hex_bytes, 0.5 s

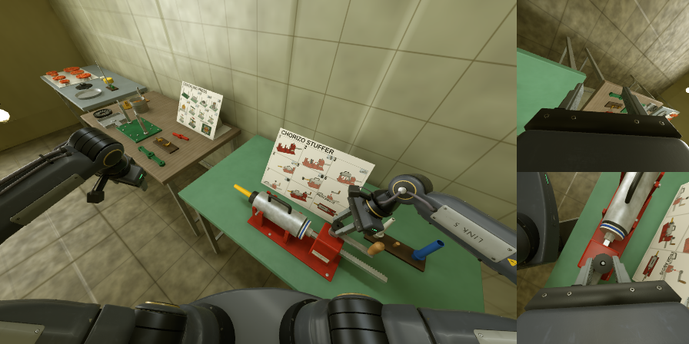R 255 527 273, -43 90 5, 10 -1 100, 35. L -407 440 372, -30 90 32, -93 -35 9, 72. Base. Head -2 46. Camera 731, 0 72 69, 100 0 0

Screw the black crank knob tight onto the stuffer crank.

7FC80380480D7D580790F7FD7FB7FD80080080057F800800800800800
